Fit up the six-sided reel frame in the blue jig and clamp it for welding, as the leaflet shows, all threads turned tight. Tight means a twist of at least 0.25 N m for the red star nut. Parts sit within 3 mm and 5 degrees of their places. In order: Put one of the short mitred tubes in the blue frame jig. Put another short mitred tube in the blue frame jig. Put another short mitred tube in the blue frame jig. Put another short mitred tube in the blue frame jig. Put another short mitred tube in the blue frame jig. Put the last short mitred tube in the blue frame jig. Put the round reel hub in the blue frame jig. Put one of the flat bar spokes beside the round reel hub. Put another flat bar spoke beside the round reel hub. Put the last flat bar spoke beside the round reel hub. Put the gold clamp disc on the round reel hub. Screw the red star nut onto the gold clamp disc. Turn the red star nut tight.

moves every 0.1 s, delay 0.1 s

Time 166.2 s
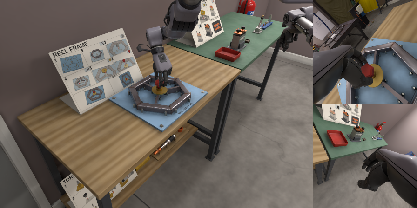C538 R665626532501600500517500599036t515521624i523573625m505573626r489540566l473538559e649575428 L501652483500600500459500591042t515484624i523427626m505427626r488457556l472460551e519562445

Li500499500
Lt500504500i500495500m500495500
Lt500503501r500502505l500501504
Lt500501501i500497500r500501505l501503505
Lt500498500m500499500r500501505l501502506
L500500500500496501500t500501500i500497500m500497500r500501505l500501504
L500500500500488500500t500503500i501495500m500495500r500501505l500500503
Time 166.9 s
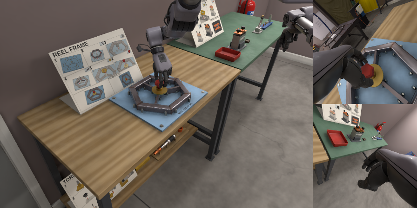C538 R665626532501600500517500599036t515521624i523573625m505573626r489540566l473538559e649575428 L501652483501600500459500591050t515487625i523422626m505422626r488459561l473462556e519562446

L500500500500476500500l500500502
L499500500500461500500
L499500499500451500500
L499500499501448500500
L500500499501448499500
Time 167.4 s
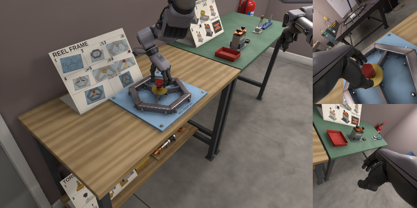C538 R665626532500600500517500599036t515521624i523573625m505573626r489540566l473538559e650575428 L501652483499600500417499556057t515489625i524417626m505417626r489460566l473462559e511566436

L500500499501448499500
L500500500501448499500
L501500499501447499500
L501500499501447499500
L501500500501448499500
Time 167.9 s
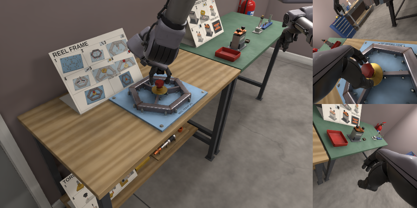C538 R665626532500600500517500599036t515521624i523573625m505573626r489540566l473538559e650575428 L501652483499600499408498461057t515489625i524417626m505417626r489460566l473462559e501574406

L500500500501448500500
L500501500501447500500
L501501500502449501500
L501500500502451501500
L501499500501452501500
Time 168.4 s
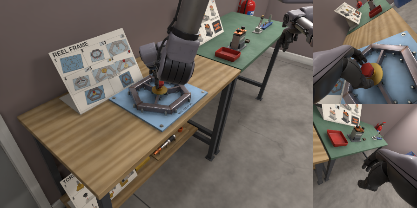C538 R665626532500600500517500599036t515521624i523573625m505573626r489540566l473538559e650575428 L501652483500600498481498402057t515489625i524417626m505417626r489460566l473462559e513578387

L500500500500454501500
L501500501500455502500
L501500501500452502500
L501500500500448501500
L500500501500448502500
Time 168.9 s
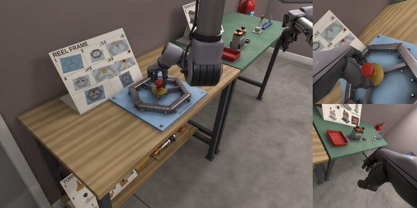C538 R665626532501600500517500599036t515521624i523573625m505573626r489540566l473538559e649575428 L501652483501600499565498424057t515489625i524417626m505417626r489460566l473462559e532580389

L500500501500448502500
L501499501500447501500
L500499500499448501500
L500500500499449501500
L500499501499448500500t500498500i500502500m500502500
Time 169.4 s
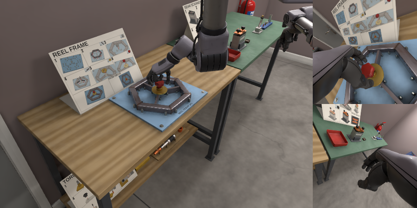C538 R665626532501600500517500599036t515521624i523573625m505573626r489540566l473538559e649575428 L501652483501600501599499513057t515489625i524417626m505417626r489460566l473462559e539578409

L500499501498447500500t500495500
L500499501498450500500t500489499i500505500m500505499r500500498l500500499
L500498500498460500500t500497500i500502500m500503500r500501500l500500501
L500498499499471500500t500497500i500505500m500505500r500500501
L500499499499485500500t500502500i500505500m500505500l500500501
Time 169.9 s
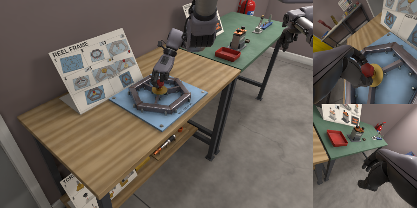C538 R665626532501600500517500599036t515521624i523573625m505573626r489540566l473538559e649575428 L501652484500600501551499586047t515483624i523421626m505421625r489460565l473462559e533570434

L500500499499495499500m500505500
Li499506500m500505500
Li499506500m500505500
L500500501500503500500i500501500m500505500
L500500501500512500500t500496500i500503499m500502499
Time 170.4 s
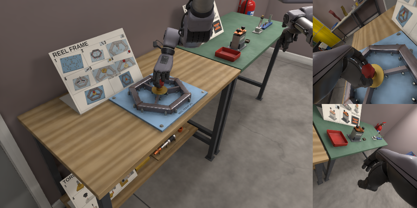C538 R665626532501600500517500599036t515521624i523573625m505573626r489540566l473538559e649575428 L501652483500600500539500592043t515485624i523427626m505428626r489460566l473462560e531568437

L500500501500524500500t501481497i499510498m500508497r500500498l500500498
L500500501501538500500t503467492i499518496m500515494r500500497
L500500501501547500500t504462488i498521494m500518493l500500497
L500500500500551501500r500500497
L501500500500551501500t504462487i498523493m500520492r500500497l500500498
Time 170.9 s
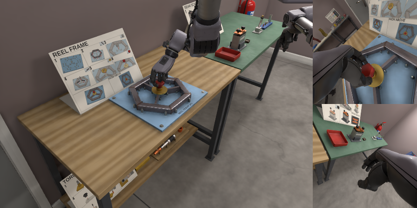C538 R665626532501600500517500599036t515521624i523573625m505573626r489540566l473538559e649575428 L501652483501600500581499558038t515482624i523427626m505429625r489460564l473462558e536574424

L501500500501552500500l500500498
L501500500501551500500r500500497l500500498
L501500500501551500500
L501500499501552500500r500499497l500499498
L501500499501552499500
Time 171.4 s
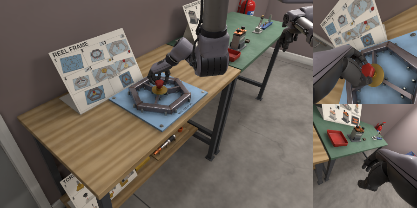C538 R665626532500600500517500599036t515521624i523573625m505573626r489540566l473538559e649575428 L501652484500600499594500467038t515481624i523427626m505429625r489459560l473462555e537579399

L501501499500551499500
L501500498500550500500r500499498l500499498
L501500498501549499500
L501500498501547499500
L501500498500546499500
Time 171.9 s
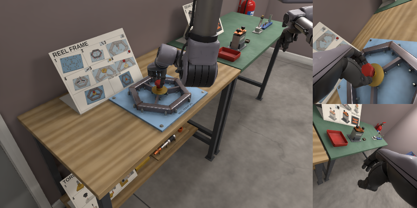C538 R665626532500600500517500599036t515521624i523573625m505573626r489540566l473538559e650575428 L501652484499600499527500404038t515481624i523427626m505429625r488458556l472461552e525579385

L501500498499548499500
L500500498499551499500
L500500498499552498500
L500500498499552498500
L500500498499552499500
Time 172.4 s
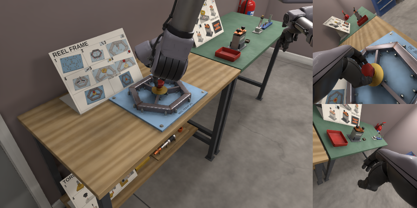C538 R665626532501600500517500599036t515521624i523573625m505573626r489540566l473538559e649575428 L501652484498600500439499420038t514481624i523427626m505429625r488458556l472461552e505576393

L499500498499552499500
L499500498499552499500
L499500498499551499500
L499500499498551500500
L499500499498551501500
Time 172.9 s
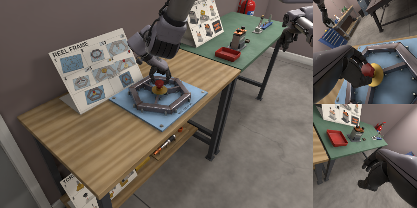C538 R665626532501600500517500599036t515521624i523573625m505573626r489540566l473538559e649575428 L501652484500600502400499506038t514481624i523427626m505429625r488458556l472461552e504572420

L499500499499552501500
L499500499499551500500
L499500499498544500500
L499500500499532501500
L499500500499518501500
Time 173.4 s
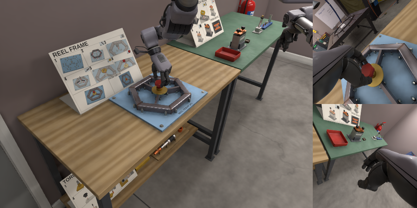C538 R665626532501600500517500599036t515521624i523573625m505573626r489540566l473538559e649575428 L501652484501600501440500580038t514481624i523427626m505429625r488458556l472461552e516563444

L499499500499506501500
hold
hold
L499500500t505468490i498520495m500517494r500499500l500499499
Lt502486497i499508498m500507498
Lt500501500i500499500m500501500r500501500l500501500
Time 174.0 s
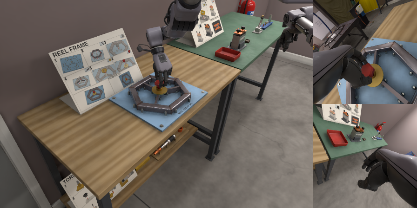C538 R665626532501600500517500599036t515521624i523573625m505573626r489540566l473538559e649575428 L501652483500600500459500591038t514481624i523427626m505429625r488457556l472460551e519561446

Lm500499500r500501500l500501501
hold
Lt501500500i500499500m500499500
Lt500502500i500498500m500498500
Lt500505500i500495500m500495500r500500502l500500501
Lt501503500m500495500r500501505l500501504
Lt501500500i500499500r500501505l500501505
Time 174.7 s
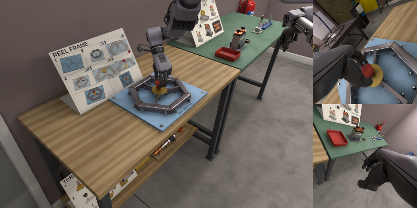C538 R665626532501600500517500599036t515521624i523573625m505573626r489540566l473538559e649575428 L501652483500600500459500591047t514485624i523423626m505424626r488458556l472461552e519561446

Lt501499500i500500499r500501506l500501505
L501500500500494500500t500502500i500497500m500496500r500501505l500501504
L501500500500485500500t500504500i500495500m500496500r500501504
L499500499500472500500
L499500500501458500500r500500501
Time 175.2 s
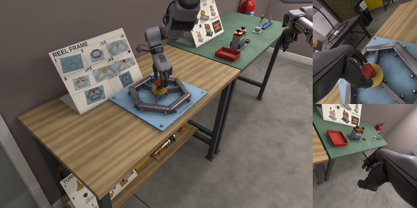C538 R665626532501600500517500599036t515521624i523573625m505573626r489540566l473538559e649575428 L501652483500600500449500586055t515488624i524418626m505418626r489460565l473462559e517562445

L499500499501451500500
L500500499500451499500
L500500500500450499500
L500500500501450499500
L500500499501449499500
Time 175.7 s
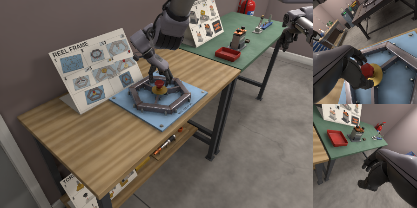C538 R665626532500600500517500599036t515521624i523573625m505573626r489540566l473538559e650575428 L501652484498600499401499517058t515490624i524417625m505417626r489460566l473463559e505570424

L501500499501448499500
L501500500501449499500
L501500500501449500500
L500500500501449500500
L500500500502450500500
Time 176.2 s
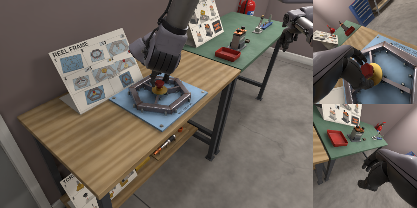C538 R665626532500600500517500599036t515521624i523573625m505573626r489540566l473538559e650575428 L501652483499600498430498428058t515490624i524417625m505417626r489460566l473463559e503575396

L500500500502450501500
L501500500501450501500
L501499501501452501500
L501500501501453501500
L501500500500453502500
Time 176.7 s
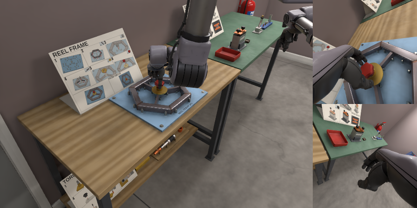C538 R665626532501600500517500599036t515521624i523573625m505573626r489540566l473538559e649575428 L501652483501600499516499401058t515490624i524417625m505417626r489460566l473463559e521579385

L501500500500451502500
L501500501500450501500
L500500502500450501500
L500499501500450502500
L501499501499449502500
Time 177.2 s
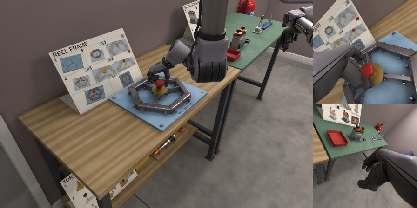C538 R665626532501600500517500599036t515521624i523573625m505573626r489540566l473538559e649575428 L501652483502600500588498453058t515490624i524417625m505417626r489460566l473463559e536580395

L501500501499450501500
L500499501499449500500t500499500m500501500
L500499500499450500500t500498500
L500499501499451501500t501493500i500503500m500503499
L500498501498455500500t500498500i500502500m500502500
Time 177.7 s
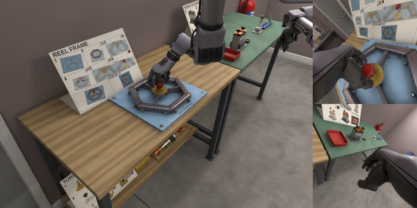C538 R665626532501600500517500599036t515521624i523573625m505573626r489540566l473538559e649575428 L501653483501600501589498545057t515489624i524417625m505418626r489460566l473463559e537576419

L500498500498466500500t500496500i500505500m500505500
L500499499499480500500t500496500i500505500m500505500
Li500505500m500505500
L500500500499500499500t500496500i500505500m500505500
L499500500499504500500t500501500i500505500m500505500
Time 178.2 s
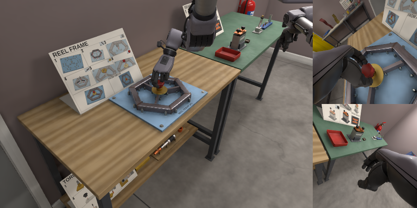C538 R665626532501600500517500599036t515521624i523573625m505573626r489540566l473538559e649575428 L501652483500600501554499584045t515483624i523423626m505424625r489460566l473463559e533570433

L499500500500513500500t500502500i499505500m500505500
L500500500500524500500t501492499m500503499
L501500501500534500500t501476495i499509498m500508497r500500498l500500498
L501500501501543500500t503463489i499517495m500515494r500500497
L500500500501548500500t503463488i498520494m500518493l500500497
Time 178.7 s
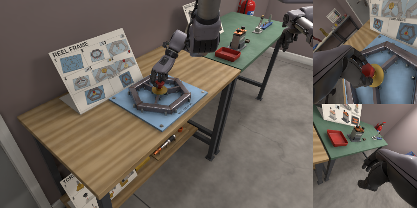C538 R665626532501600500517500599036t515521624i523573625m505573626r489540566l473538559e649575428 L501652483501600500579500561040t515482624i523426626m505428625r489460565l473463559e536574425

L500500500501549500500t503463488i498522494m500520493r500500497
L500500500501549500500r500500497l500500498
L500500499501548500500l500500498
L501500499501548500500t504463487r500500497l500500498
L501500499501550500500
